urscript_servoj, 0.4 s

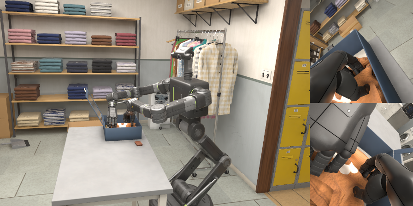R joints 65 49 -64 91 96 -65 -46, 500 -190 49, 4 -1 -100, 22 98 0, 31, tips 16 25 123, 21 71 125, 4 71 125, -12 67 122, -28 69 109. L joints 80 5 -89 88 89 -54 -20, 375 -167 53, 0 0 -100, 15 99 0, 30, tips 15 -23 124, 20 -67 125, 4 -69 125, -13 -63 122, -27 -65 109. Torso joints 273. Base. Camera 999 1548 713, -41 -87 -26, -91 42 4
servoj([1.1270, 0.8565, -1.1106, 1.5884, 1.6688, -1.1346, -0.7983]) # right
rq_move(173) # right
set_thumb([0.016, 0.025, 0.123]) # right
set_index([0.021, 0.071, 0.125]) # right
set_middle([0.004, 0.071, 0.125]) # right
set_ring([-0.012, 0.067, 0.122]) # right
set_little([-0.028, 0.069, 0.109]) # right
servoj([1.4016, 0.0888, -1.5582, 1.5333, 1.5472, -0.9398, -0.3435]) # left
rq_move(176) # left
set_thumb([0.015, -0.023, 0.124]) # left
set_index([0.020, -0.067, 0.125]) # left
set_middle([0.004, -0.069, 0.125]) # left
set_ring([-0.013, -0.063, 0.122]) # left
set_little([-0.027, -0.065, 0.109]) # left
set_torso([0.273])
set_base([0.000, 0.000, 0.0000])

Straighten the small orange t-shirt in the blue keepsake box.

servoj([1.1231, 0.8570, -1.1111, 1.5861, 1.6677, -1.1321, -0.8024]) # right
rq_move(170) # right
set_thumb([0.015, 0.023, 0.124]) # right
set_middle([0.004, 0.070, 0.125]) # right
set_ring([-0.012, 0.066, 0.122]) # right
set_little([-0.028, 0.067, 0.109]) # right
servoj([1.3982, 0.0889, -1.5599, 1.5310, 1.5455, -0.9380, -0.3458]) # left
rq_move(177) # left
set_index([0.021, -0.066, 0.125]) # left
set_middle([0.004, -0.068, 0.125]) # left
set_ring([-0.013, -0.062, 0.121]) # left
set_little([-0.027, -0.064, 0.109]) # left
set_base([0.000, 0.000, -0.0003])
